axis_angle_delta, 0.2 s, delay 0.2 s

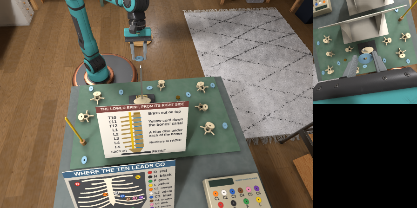R 199 606 387, 32 30 -90, 68 -73 0, 40. Base. Camera 672 1024 989, -45 -29 -84, -60 80 4

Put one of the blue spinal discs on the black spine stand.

position: 1.0 1.2 -0.4; rotation: -0.55 0.72 0.43 1.4; gripper: 3.6
base: 0.0 0.0 0.0
